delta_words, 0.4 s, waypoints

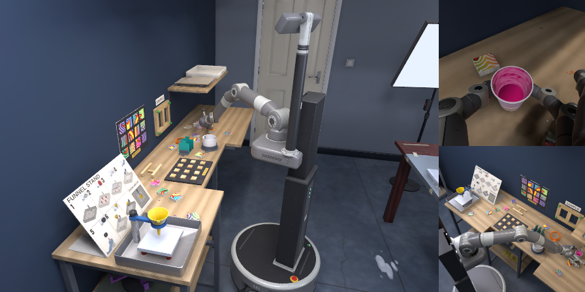R -155 902 2318, -44 50 75, 86 0 51, 50, tips 0 -38 176, 30 104 172, 0 35 178, -30 106 171. Base. Camera 951, 0 43 90, 100 -1 0

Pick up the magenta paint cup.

R up 7 close 14t500505499i500492504m500491498r500494504 B500500500
